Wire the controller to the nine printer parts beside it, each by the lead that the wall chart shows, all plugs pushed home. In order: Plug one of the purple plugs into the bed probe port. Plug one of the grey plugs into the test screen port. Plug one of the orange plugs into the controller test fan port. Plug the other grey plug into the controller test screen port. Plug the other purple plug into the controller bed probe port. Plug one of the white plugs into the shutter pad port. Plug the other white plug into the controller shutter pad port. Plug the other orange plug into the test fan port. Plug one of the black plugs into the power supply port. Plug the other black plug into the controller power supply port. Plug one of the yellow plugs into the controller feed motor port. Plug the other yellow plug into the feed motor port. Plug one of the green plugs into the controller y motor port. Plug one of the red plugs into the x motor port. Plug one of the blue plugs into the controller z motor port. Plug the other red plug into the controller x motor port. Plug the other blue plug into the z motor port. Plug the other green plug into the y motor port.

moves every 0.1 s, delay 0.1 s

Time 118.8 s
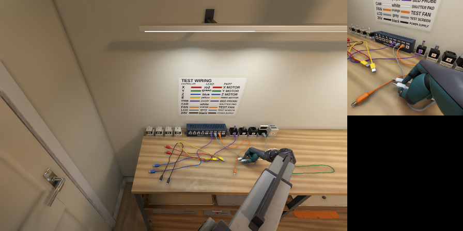C540 R610709391450587493487500599000t516536622i516560622m507533578r492529570l484530561e625661351

R500484501m500499496r500499496l500501499
R499487501
R499491501
R499495501m500501498r500501498l500501499
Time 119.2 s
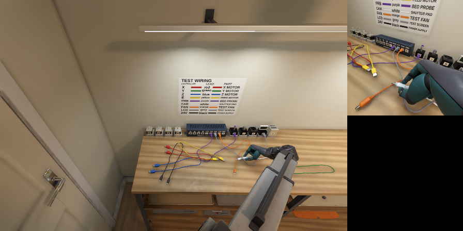C540 R610703391450587493487500599000t516536622i517560622m507532574r492528567l483530559e625656351

hold
hold
Rt502509497r499501498
hold
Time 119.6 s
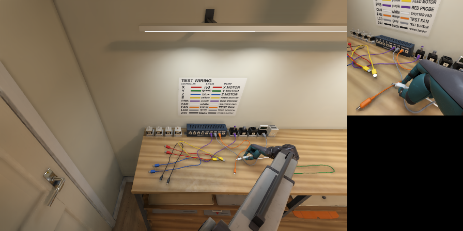C540 R610702391450587493487500599000t516536622i517560622m507532572r492529566l483531558e625655351

hold
R504499509500512501500
R508498517500525501500
R509498519500529501500t501510496i500493498m500500499r500500498
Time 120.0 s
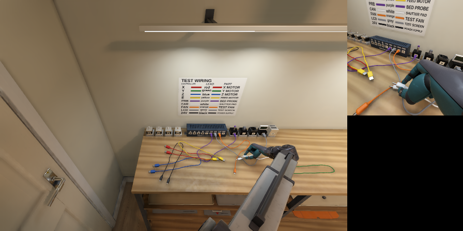C540 R612702394449586499499500600000t517536622i517560622m507533572r492529565l483531557e624655350

R508498519500529501500t501512496i501491498
R508499520501529500500t501513495i501488497
R508499521501531500500t501514494i502486496m500500499l501500500
R508498521501532500500t502515493i503485495
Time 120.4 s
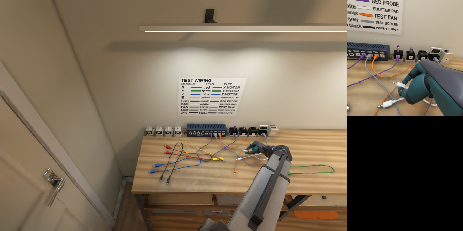C540 R616702403452585521541501591000t517537622i516560622m507533571r492529565l483531557e616654348

R507498521501531500500t502517493i503483495
R507498521501530500500
R507499520501529500500
R506499520501529500500
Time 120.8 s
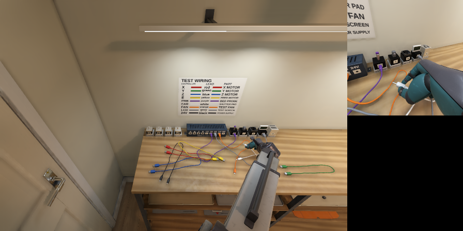C540 R620701412465585540577501564000t517537622i517559622m507533570r492529564l483531557e605654352

R506498522501531500500
R506498524501531500500
R506498524501530499500
R506500523501527499500
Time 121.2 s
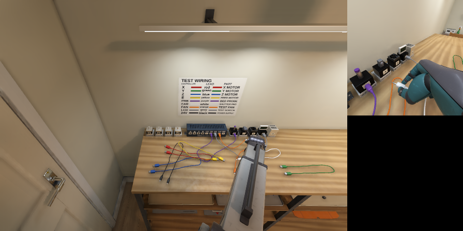C540 R624701421485584552597502526000t517537622i517559622m507533570r492529564l483531557e594654362

R505503521501522499500
R503507518501514499500
R501509515500507499500
R500510512t501512495i501490497m500500499
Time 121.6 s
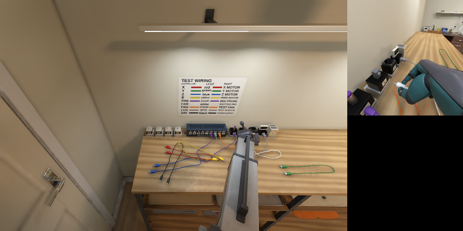C540 R626703429500583555600501499000t517537622i517559622m507533570r492529564l483531557e589656376

R500509510500501500500t501508498i500495499
R500505507t501509497m501500500
R500502504t501508497m500500501
Ri501493498l501500501
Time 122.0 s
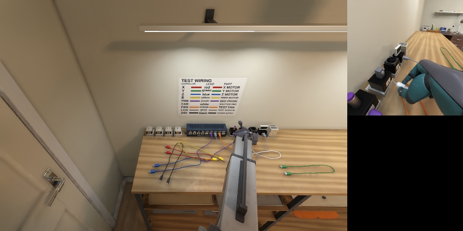C540 R626706433501583555600501498000t517537622i516561622m507533570r492529564l483531557e588659381

hold
R499500500
hold
hold
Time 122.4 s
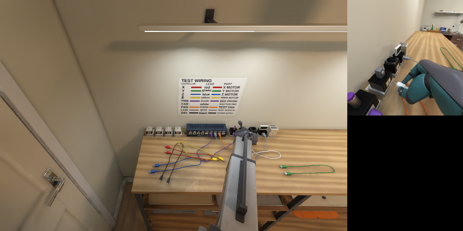C540 R626706433501583555600501498000t517537622i516561622m507533571r492529564l483531557e588659381

hold
hold
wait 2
R500501503500497500500
R500501506500493500500
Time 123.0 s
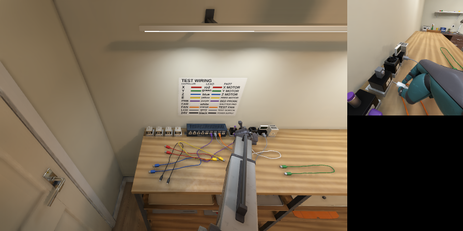C540 R626706433500583555600501499000t517537622i516561622m507533571r492529564l483531557e589659381

R499500506
R499500505
R499500505t500507497m500500501
R500500505
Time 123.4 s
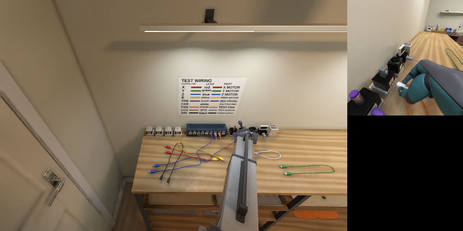C540 R626706435497583555600501504000t517537622i516561622m507533571r492529564l483531557e590659381

R500500504
R499500504
hold
Rt501508498i501491498
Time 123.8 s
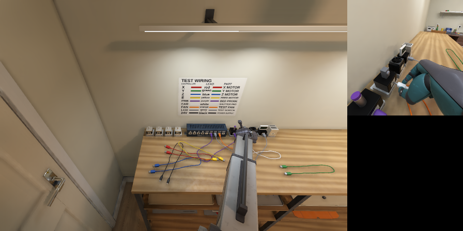C540 R626706436497583555600501504000t516537621i516561622m507533572r492529564l483531557e590659383

Rt501506498i501492498
hold
Rt501506498
hold
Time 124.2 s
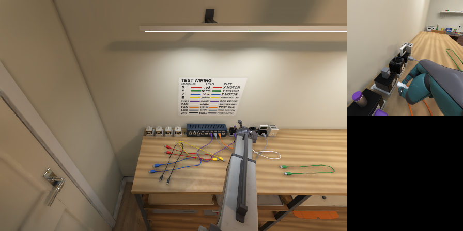C540 R626706436497583555600501504000t517537621i516560622m507533572r492529564l483531557e590659383

hold
R500500503t501511496i502489497
R500500505t501514494i502486496m500500499
R499500505
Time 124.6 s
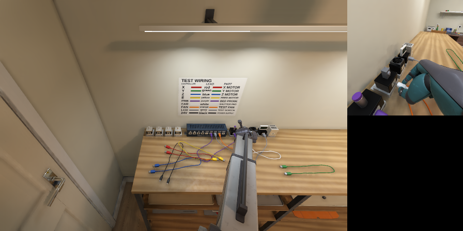C540 R626706437497583555600501504000t516537622i516560622m507533572r492529564l483531557e590660383

R499500506t503517493i503482495
R498501507t504519492i504478493m500500499
R498501507t504522490i505475491
R498501508t504525488i503474490l501500500
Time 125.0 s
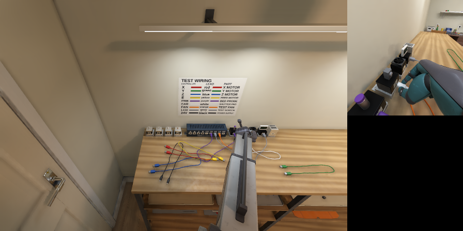C540 R626706439498583555600501503000t516537621i519559622m507533570r492529564l483531557e590660386

R497501508
R497502508500499500500t505524488i504477491
R497502510t506522490i503479492
Rt506520491i503480493
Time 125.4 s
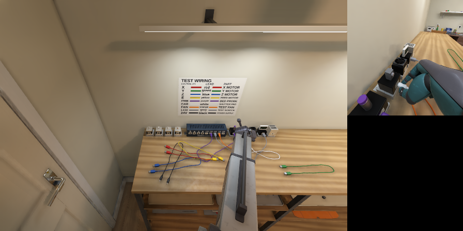C540 R626706440497583555600501503000t515538621i517560622m507533570r492529564l483531557e590660387

Rt505521491i501476491
Rt507525487i499470487
Rt508526486i501468486
Rt510526486i504470487
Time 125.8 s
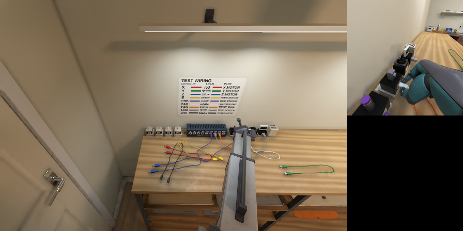C540 R626706441498583555600501504000t513539621i516561622m507533570r492529564l483531557e590660388

Ri506471488
Rt510525487
hold
Rt508520491i504477492r500500499
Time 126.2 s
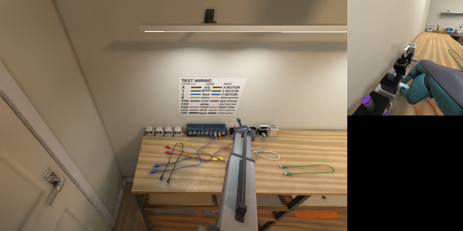C540 R626706441497583555600501504000t513539621i516561622m507533570r492529564l483531557e590660388

Rt503507497i501492498l500500501
R499502502t500499500i500501500r499500500l499500500
R500502500r499500500l501500500
R500500496t500499500r500501500l501500500
R500491483t500499500i499500500r501500500l501500500
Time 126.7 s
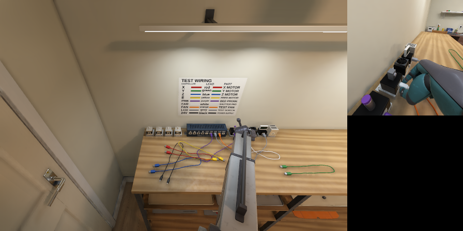C540 R626706441497583555600501504000t513538621i516563622m507533570r492529564l482531556e590660387

R500481473t500497500i500502501
R500474485t500496500i499504501
R499474505t501494500i500502500m500500505r499500503l500501504
R499484511t501495501m500501505l500500506
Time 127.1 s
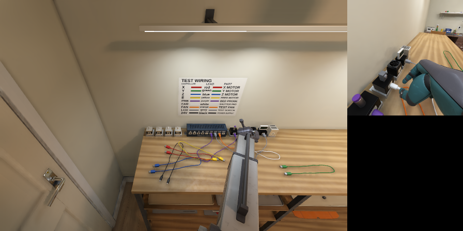C540 R626699433497583555600501504000t513535621i516565623m507533570r493529565l483531556e590654380

Rt501497501i500499500m500502511r499501510l500500509
Rm500501506l500499508
Rt501499500m500501504r500501507l500501507
Rm499502506l500501506
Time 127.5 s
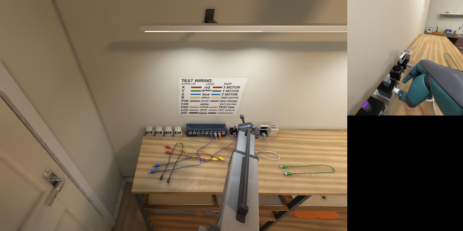C540 R626695436497583555600501504005t514530622i515566623m507534580r492530574l483531565e590650382

Rm499502506r500501502l500501502
Rl500501502 B500499500
Rm500501502l500501502 B498494500
B496487500
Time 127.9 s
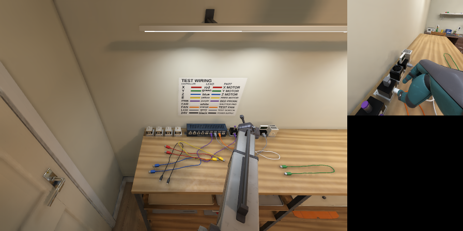C540 R626695436497583555600501504006t515529622i515565623m506536586r492531578l482532569e590650382

B493481500
B491475500
B489468500
B487462500
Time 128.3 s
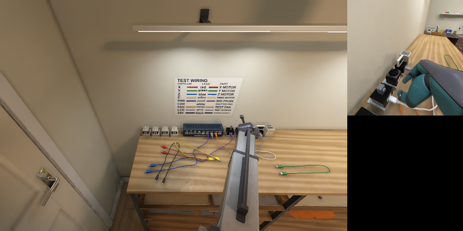C539 R627690438497583555600501504006t515529622i515565623m506536586r492531578l482532570e591645384

B486458500
B484454499
B483450499
B482447500
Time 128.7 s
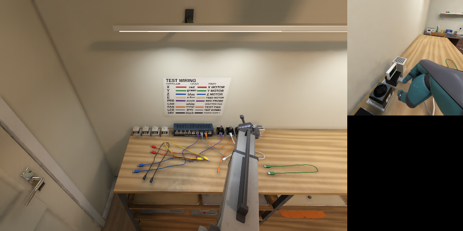C540 R628695433498583555600501503006t515529622i515565623m506536586r492531578l482532570e591650379

B481445500
B481444500
B481443500
B481444500
